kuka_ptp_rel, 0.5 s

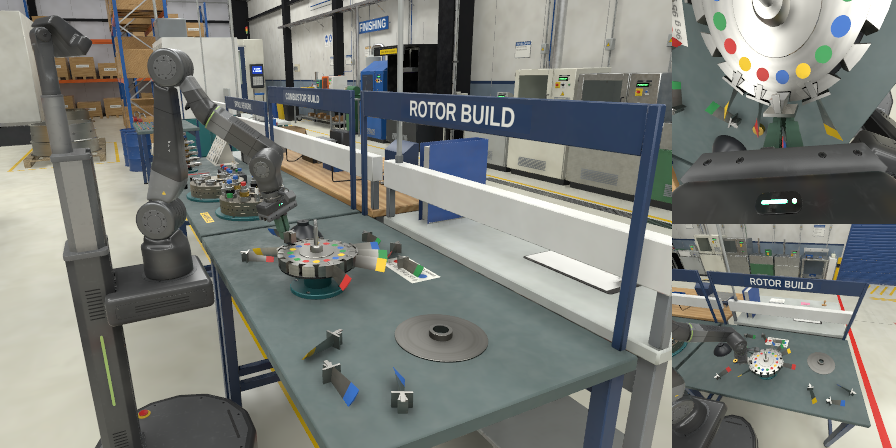R joints 27 18 108 15 45 -147, 383 -189 136, 23 9 -97, -91 -34 -25, 5. Torso joints 472. Base. Camera -52 -1519 593, 39 87 -29, 91 -42 -3

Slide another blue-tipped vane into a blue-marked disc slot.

PTP_REL {A1 0.36, A2 2.82, A3 0.58, A4 1.83, A5 -2.23, A6 -2.54}
GRIP(0.3)
